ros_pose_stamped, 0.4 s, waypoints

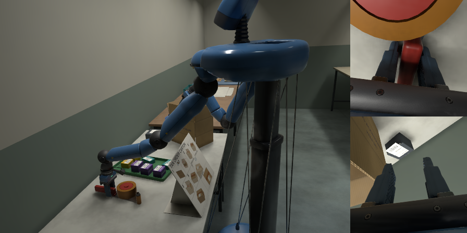R 572 -108 354, 59 17 -79, -4 98 18, 45. L 511 557 17, 0 0 -100, -45 89 0, 32. Base. Camera -705 1139 850, 70 -64 -30, -69 -72 -7
right_pose: {position: {x: 0.5720, y: -0.1077, z: 0.3539}, orientation: {x: 0.006, y: 0.946, z: 0.091, w: 0.311}}
right_gripper: {position: 0.0449}
left_pose: {position: {x: 0.5107, y: 0.5568, z: 0.0171}, orientation: {x: 0.230, y: -0.973, z: 0.001, w: 0.000}}
left_gripper: {position: 0.0322}
base: {forward: 0.0000, left: 0.0000, turn_left: 0.000}

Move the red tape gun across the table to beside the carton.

right_pose: {position: {x: 0.5721, y: -0.1078, z: 0.3539}, orientation: {x: 0.006, y: 0.946, z: 0.091, w: 0.311}}
left_pose: {position: {x: 0.5109, y: 0.5568, z: 0.0167}, orientation: {x: 0.229, y: -0.973, z: 0.001, w: 0.000}}
left_gripper: {position: 0.0116}
base: {forward: 0.0000, left: -0.0001, turn_left: 0.000}
